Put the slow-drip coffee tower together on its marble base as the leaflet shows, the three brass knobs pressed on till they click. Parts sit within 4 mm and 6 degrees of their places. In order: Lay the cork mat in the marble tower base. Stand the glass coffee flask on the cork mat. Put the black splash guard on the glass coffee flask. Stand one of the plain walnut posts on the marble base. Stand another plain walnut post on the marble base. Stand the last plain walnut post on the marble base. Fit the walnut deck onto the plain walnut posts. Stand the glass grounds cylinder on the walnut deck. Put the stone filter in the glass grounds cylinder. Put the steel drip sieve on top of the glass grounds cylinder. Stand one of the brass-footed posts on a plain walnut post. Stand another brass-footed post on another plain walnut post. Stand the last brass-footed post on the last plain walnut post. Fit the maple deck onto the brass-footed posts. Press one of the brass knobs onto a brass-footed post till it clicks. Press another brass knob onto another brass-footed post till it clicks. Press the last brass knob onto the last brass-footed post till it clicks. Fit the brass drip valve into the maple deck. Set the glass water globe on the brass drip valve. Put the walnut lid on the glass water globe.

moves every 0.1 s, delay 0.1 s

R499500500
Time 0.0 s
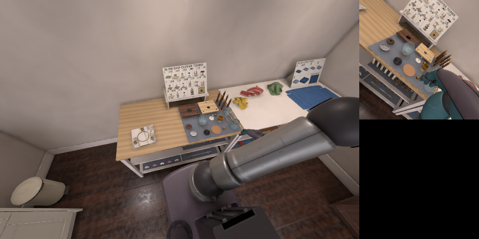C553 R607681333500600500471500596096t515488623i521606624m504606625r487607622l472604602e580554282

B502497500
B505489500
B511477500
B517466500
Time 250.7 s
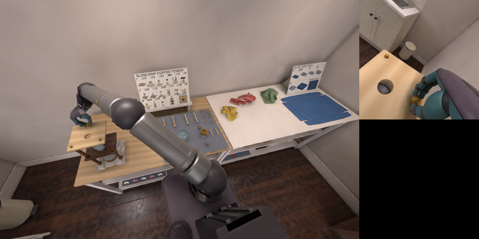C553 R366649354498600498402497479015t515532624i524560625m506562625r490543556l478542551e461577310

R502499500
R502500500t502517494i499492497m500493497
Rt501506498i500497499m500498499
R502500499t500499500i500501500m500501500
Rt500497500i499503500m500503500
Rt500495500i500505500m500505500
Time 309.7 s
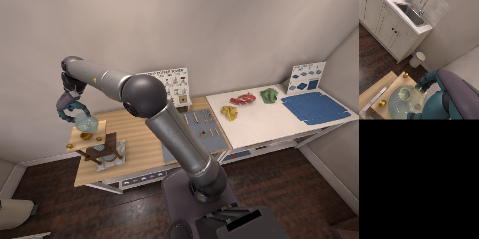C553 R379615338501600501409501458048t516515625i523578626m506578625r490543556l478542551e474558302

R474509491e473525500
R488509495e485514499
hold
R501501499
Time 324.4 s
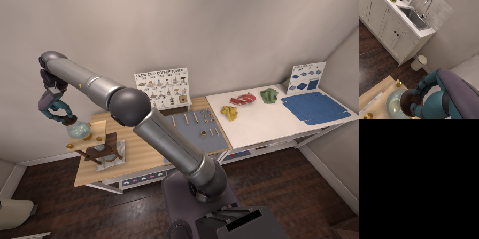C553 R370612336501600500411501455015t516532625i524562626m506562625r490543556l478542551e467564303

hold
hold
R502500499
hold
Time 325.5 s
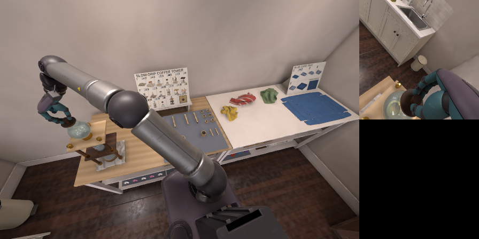C553 R370614336501600500411501455015t516532625i524562626m506562625r490543556l478542551e467564303

hold
hold
R502501500
R503503501499500500500
R503505501
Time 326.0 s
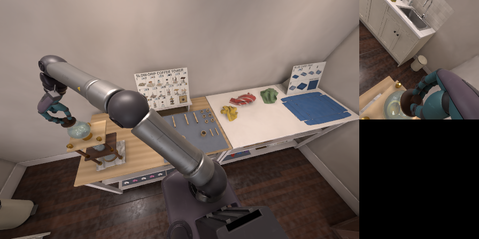C553 R370614336501600500411501455015t516532625i524562626m506562625r490543556l478542551e467564303

R502506501
R502509500
R501510499
R502508499
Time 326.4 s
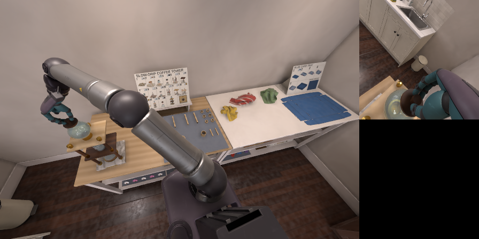C553 R370617336501600499411501455015t516532625i524562626m506562625r490543556l478542551e467564303

R502504498
hold
hold
hold
hold
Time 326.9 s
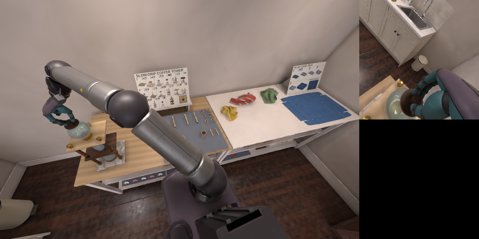C553 R370618336501600499411501455017t515530625i524562626m506562625r490543556l478542551e467564303

hold
Rt501505499i499497499m500498499
Rt500501500i500499500m500499500
Rt500498500i500502500m500502500
Rt500496500i500505500m500504500
Rt500494500i500507500m500507500r500499502l500499501
Ri500505500m500505500r500497503l501497503
Rt500498500r500498506l500498505
Rr500499504l500499503
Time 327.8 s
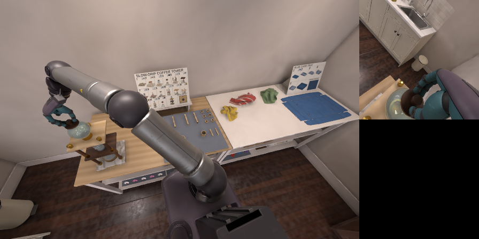C553 R370618336501600499411501455029t515525625i524569626m506568625r490541558l479539553e467564303

Rl500500502
Rr500500502l501500502
hold
Rr500500502
R501496500r500500502l500500502
R502491500r500500502
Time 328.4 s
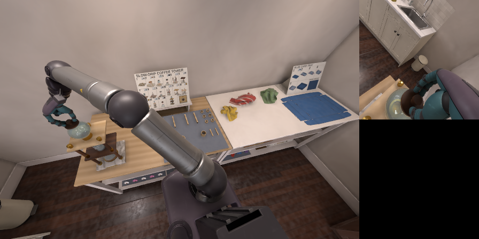C553 R370618336501600499411501455029t515525625i524569626m506569625r490540564l479539558e467564303

R504485500r500500502l500500502
R508478499
R518476499
R532478500e523475496
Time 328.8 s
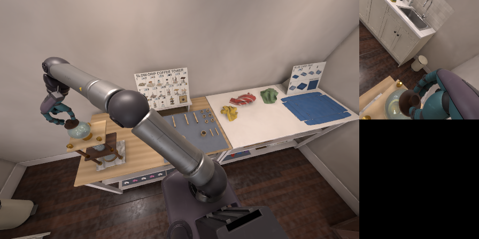C553 R372612336501600500411501455029t515525625i524569626m506569625r490540566l479539560e468562302

R546482501e535466493
R556486502
R557491501
R553495501
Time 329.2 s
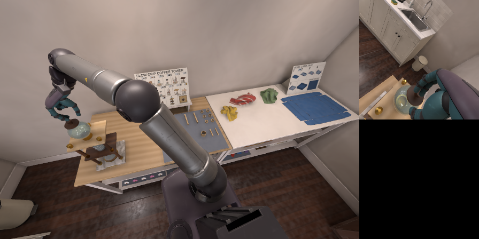C553 R388607336500600500411500455029t515525625i524569626m506569625r490540566l479539560e481550299

R543498501
R532499501
R521499500
hold
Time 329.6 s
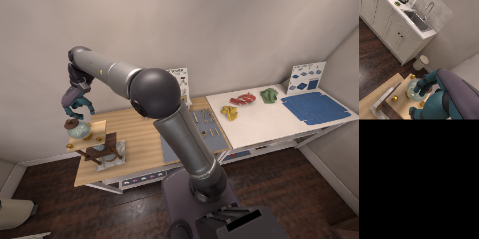C553 R399607336500600500411500455029t515525625i524569626m506569625r490540566l479539560e489545295

hold
hold
R502499499
hold
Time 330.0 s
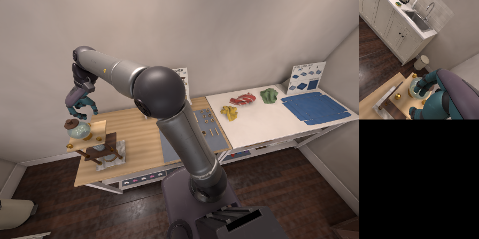C553 R401607336501600500411501455029t515525625i524569626m506569625r490540566l479539560e490544295

hold
hold
hold
hold
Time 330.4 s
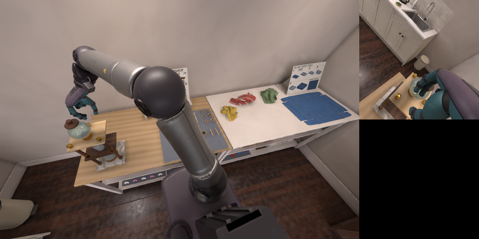C553 R401607336501600499411501455029t515525625i524569626m506569625r490540566l479539560e490544295

hold
hold
hold
hold
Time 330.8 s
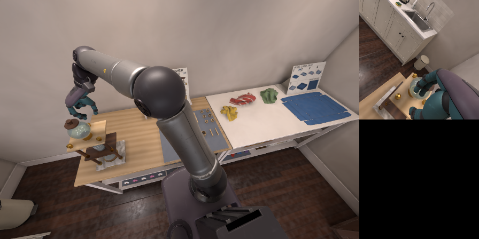C553 R401607336501600499411501455029t515525625i524569626m506569625r490540566l479539560e490544295

done
